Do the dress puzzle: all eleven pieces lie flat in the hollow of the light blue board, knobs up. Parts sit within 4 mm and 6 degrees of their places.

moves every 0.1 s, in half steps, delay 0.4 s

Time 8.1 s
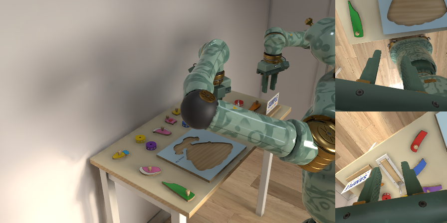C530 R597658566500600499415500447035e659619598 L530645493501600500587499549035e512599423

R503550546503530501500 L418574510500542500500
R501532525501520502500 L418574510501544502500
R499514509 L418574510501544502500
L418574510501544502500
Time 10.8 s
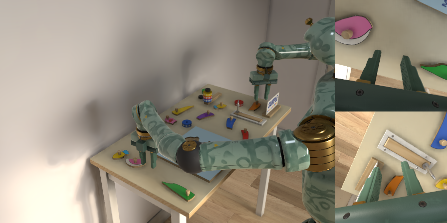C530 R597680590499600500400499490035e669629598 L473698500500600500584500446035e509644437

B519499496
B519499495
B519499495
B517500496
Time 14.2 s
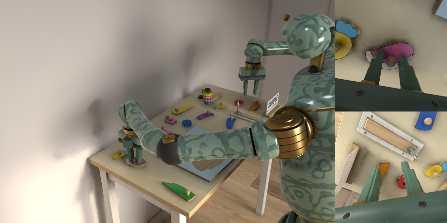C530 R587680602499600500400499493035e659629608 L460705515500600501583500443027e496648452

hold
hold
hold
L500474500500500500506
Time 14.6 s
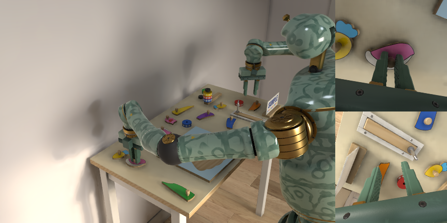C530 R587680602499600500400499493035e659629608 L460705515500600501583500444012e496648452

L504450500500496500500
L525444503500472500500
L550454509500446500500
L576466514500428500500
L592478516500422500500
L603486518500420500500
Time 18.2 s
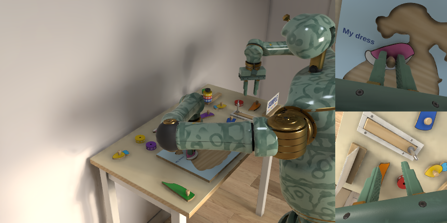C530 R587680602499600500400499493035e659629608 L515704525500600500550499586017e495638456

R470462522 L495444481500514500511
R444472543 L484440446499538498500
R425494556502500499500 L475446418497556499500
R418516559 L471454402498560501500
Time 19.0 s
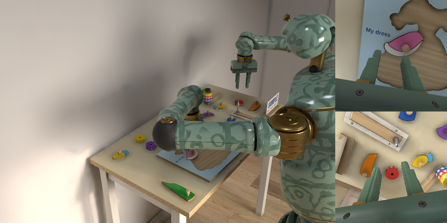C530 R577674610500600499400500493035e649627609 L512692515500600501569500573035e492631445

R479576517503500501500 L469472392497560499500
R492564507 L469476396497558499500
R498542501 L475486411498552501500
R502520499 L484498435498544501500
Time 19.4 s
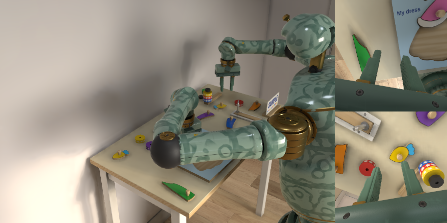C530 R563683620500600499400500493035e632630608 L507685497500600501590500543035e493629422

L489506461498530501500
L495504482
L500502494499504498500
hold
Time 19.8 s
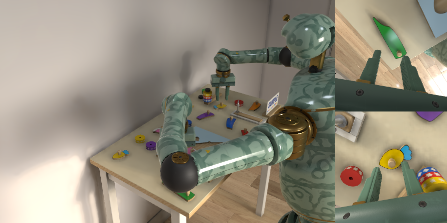C530 R558698624500600500400500494035e628637607 L500679473500600501600500499035e500629401

hold
L500498500
R500506500
R496518501
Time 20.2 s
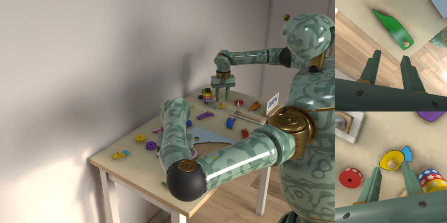C530 R558698624500600500400500494035e628637607 L498680468500600500599500485035e503629396

R496528500500498500491
R499530498
R502520499
R502508499
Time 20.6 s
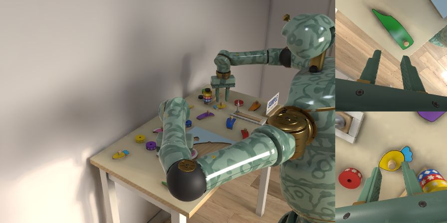C530 R558699624500600500400500494035e628638607 L498680468500600500599500485035e503629396

hold
hold
R500500500500500500474
hold
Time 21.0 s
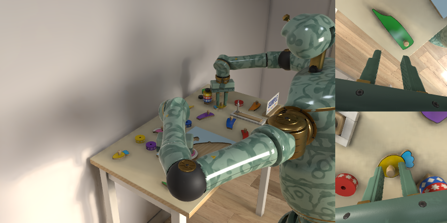C530 R558704624500600500400500493026e627640606 L498680468500600500599500485035e503629396

hold
hold
hold
hold
R502474499500500500506
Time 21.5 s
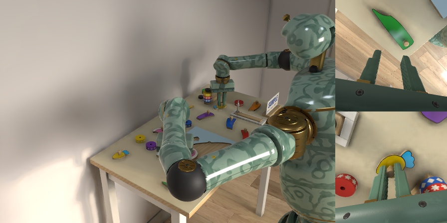C530 R558705624500600500400500493013e627640606 L498680468500600500599500485035e503629396

R499452498500506500500
R493448488500528500500
R483462472500552500500
R474476459501568502500
R469484448501576502500
R466488438501578502500e475518490
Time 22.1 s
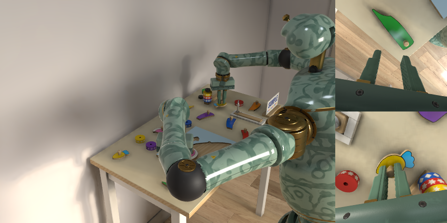C530 R558702624500600500400500493013e628638606 L498680469500600500599500485035e503629396

R462488435501578502500
R462492433501578502500
R462492433501578502500
R461494431500578500500
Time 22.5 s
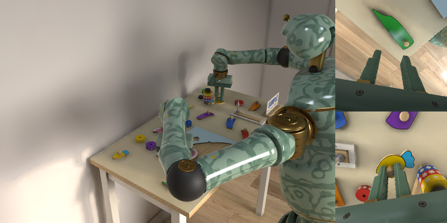C530 R553694616500600500408500538013e625637606 L498680468500600500599500485035e503629396

R461494431500578500500
R461494431501578502500
R461494431501578502500e457508476
R460496430501578502500e454498475
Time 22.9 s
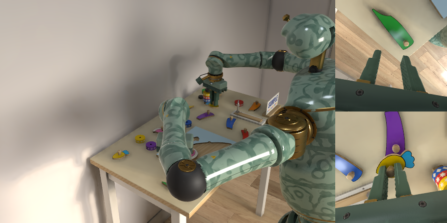C530 R545692603500600501442499581013e617641603 L498680468500600500599500485035e503629396

R460496430499578503500e453492473
R461496431499578503500e454496470
R461496431501580502500e453496467
R461500431501580502500e452500463
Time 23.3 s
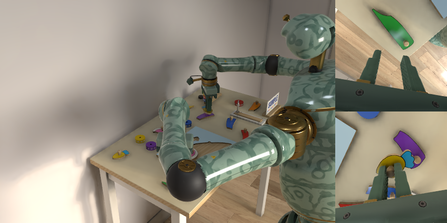C530 R537691588500600500494500600013e608643598 L498680468500600500599500485035e503629396

R460500434501578502500e455498461
R462500435499578503500e457498461
R463500437501578502500e458498458
R466504438501578502500e460496457
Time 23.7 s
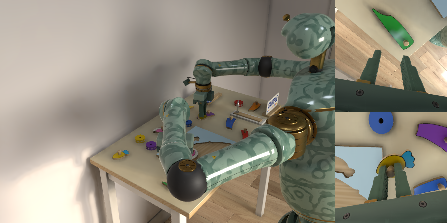C530 R529691574500600500549500587013e598642592 L498680468500600500599500485035e503629396

R467506442501578502500e465500458
R473510452499574503500e471504464
R483518466499564503500e481508473
R491532482501538502500
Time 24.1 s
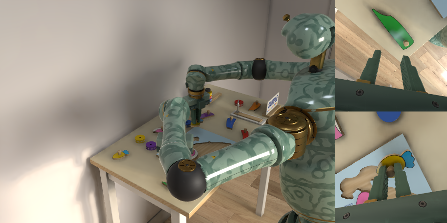C530 R520691560500600500588500547013e589642583 L498680468500600500599500485035e503629396

R498540494501514502500
R501530497
hold
R502498499500500500500
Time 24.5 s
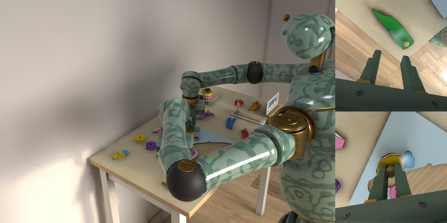C530 R515694550500600500600500497013e583642575 L498680468500600500599500485035e503629396

hold
hold
hold
R499502496
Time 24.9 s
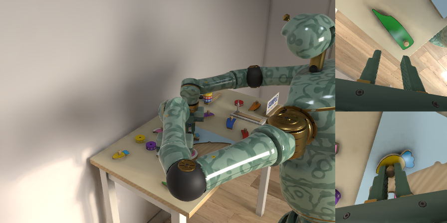C530 R514700550499600500600501491013e583646574 L498680468500600500599500485035e503629396

R498504494
R500506494
hold
hold
R500500500
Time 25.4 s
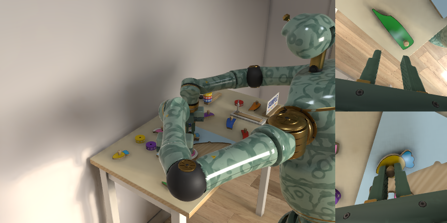C530 R514700549499600500600501491013e582646574 L498680468500600500599500485035e503629396

hold
hold
hold
R502500499
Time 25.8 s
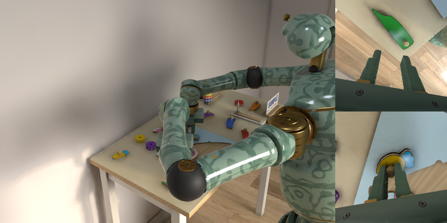C530 R514701549499600500600501491013e582646573 L498680468500600500599500485035e503629396

R502506499
R502510499
R500510500500502500500
R500508500
hold
R502500499
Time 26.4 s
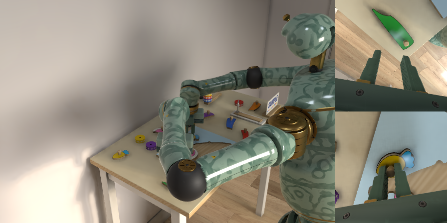C530 R514702549499600500600501491013e582647573 L498680468500600500599500485035e503629396

hold
hold
R502500499500500500512
hold
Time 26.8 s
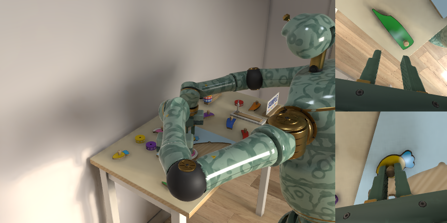C530 R514703549499600500600501490013e582647573 L498680468500600500599500485035e503629396

hold
hold
R500486500
R500464500
R514454503500484500500
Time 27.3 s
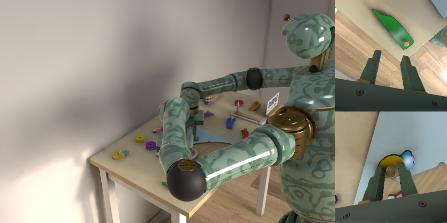C530 R514704549499600500600501490025e582648573 L498680468500600500599500485035e503629396

R535460508499458498500
R558472512499436498511
R574482515499426498500
R587490516499424498500
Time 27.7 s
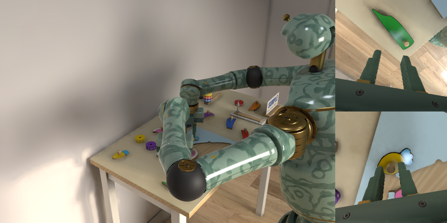C530 R514699549499600500600501491025e582646573 L498680468500600500599500485035e503629396

R593492518499424498500
R595494519499424498500
R595498519499424498500
R595500519499422498500
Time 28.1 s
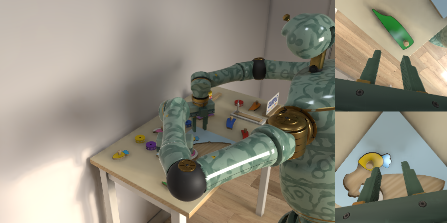C530 R527694551499600500593501536036e589641583 L498680468500600500599500485035e503629396

R595502519499422498500
R595502519499424498500e577490539
R594506517499424498500
R588510518499426498500
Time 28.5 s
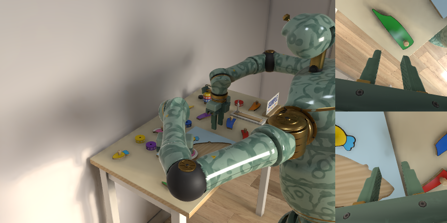C530 R546693556499600500561501579036e603637596 L498680468500600500599500485035e503629396

R577510516499430498500
R557514510499442498500
R534522506499458498500
R516518502499476498500
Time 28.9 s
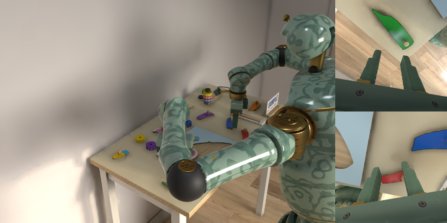C530 R565694560499600500511500599036e619635604 L498680468500600500599500485035e503629396

R506510500
hold
R502500499500500500500
hold
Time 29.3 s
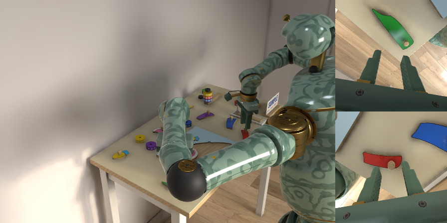C530 R575697562500600499476501597036e630633607 L498680468500600500599500485035e503629396

R503506501
R503518501
R503528501501500502491
R502528499
R502522499500500500500
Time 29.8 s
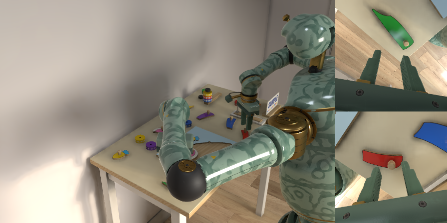C530 R576699562500600499472501596036e631634607 L498680468500600500599500485035e503629396

R502510499
hold
hold
R500498500500500500473
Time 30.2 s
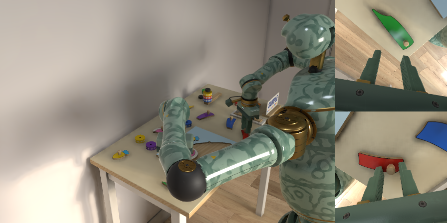C530 R576704562500600499472501596027e631636607 L498680468500600500599500485035e503629396

hold
hold
hold
hold
hold
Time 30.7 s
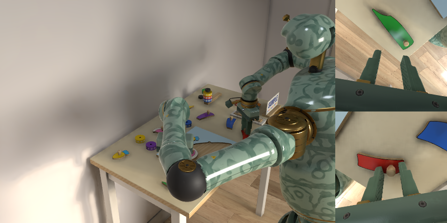C530 R576705562500600499472501596022e631637607 L498680468500600500599500485035e503629396

R502478499500500500506
R499456498500504500500
R489450487500524500500
R475458473500546500500
R460470457500564500500
R451480446500572500500
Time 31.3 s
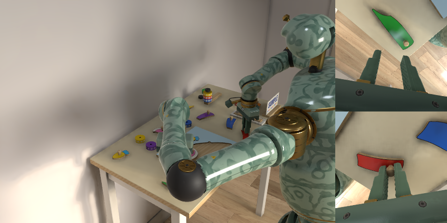C530 R576704562500600499472501596012e631636607 L498680468500600500599500485035e503629396

R444488438502574499500
R441490435500574500500
R440492433501574502500
R442492432501574502500
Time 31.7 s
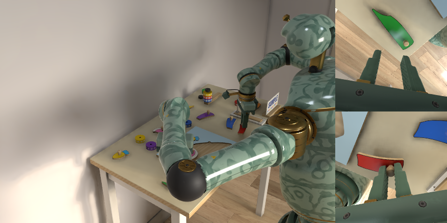C530 R571695557500600499500501600013e624635606 L498680468500600500599500485035e503629396

R439492431501574502500
R437494430500574500500
R437496430500574500500
R439496431499574503500
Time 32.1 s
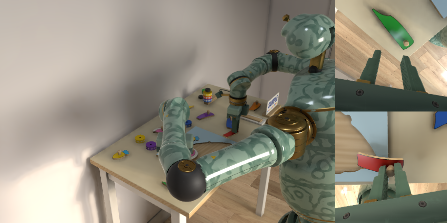C530 R559693544501600500551500586013e607639598 L498680468500600500599500485035e503629396

R440498433499574503500e445512433
R440498433499574503500e448500430
R440500433501574502500e451490429
R441500435501574502500e456486429
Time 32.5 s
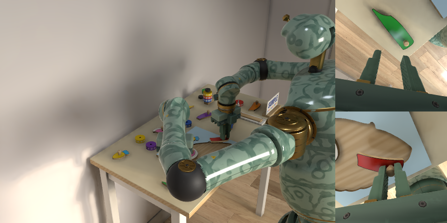C530 R546691529501600500588499548013e591644585 L498680468500600500599500485035e503629396

R442504439499574503500e460490430
R447506445499572503500e468490433
R458514456499566503500e479502444
R471524468499556503500
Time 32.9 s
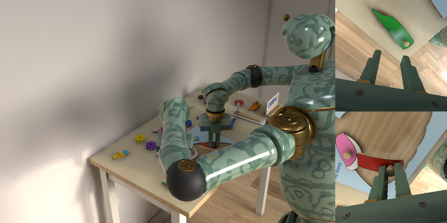C530 R534691515501600499600499496013e580644570 L498680468500600500599500485035e503629396

R485536484499532503500
R496540495501512502500
R500526500
R503510501
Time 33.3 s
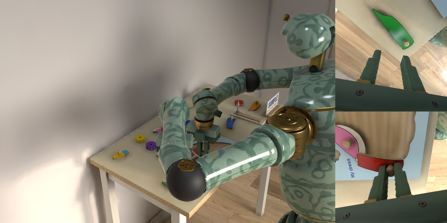C530 R523693503501600499585499447013e573642556 L498680468500600500599500485035e503629396

hold
hold
R500498500
hold
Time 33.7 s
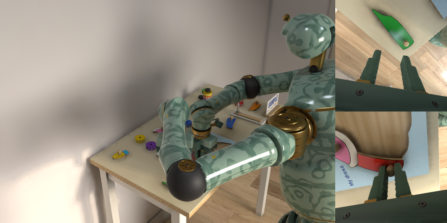C530 R521700501500600499576499435013e573647552 L498680468500600500599500485035e503629396

R500500500
R498502501
R498508501
R500512500
R502514499
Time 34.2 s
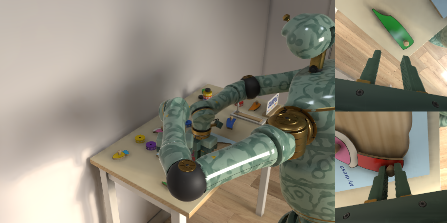C530 R521700501500600499576500435013e573647552 L498680468500600500599500485035e503629396

R501510497
hold
hold
R500500500
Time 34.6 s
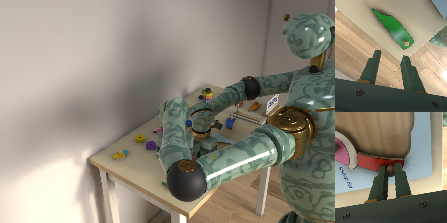C530 R521702502500600499576500435013e573648552 L498680468500600500599500485035e503629396

hold
hold
R502500499500498500512
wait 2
R500498500
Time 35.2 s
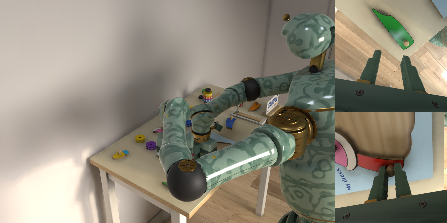C530 R520703501500600499576499435013e573649552 L498680468500600500599500485035e503629396

R500486500
R500462500
R505452519500486500511
R512462553500458500500
R518476585500438500500
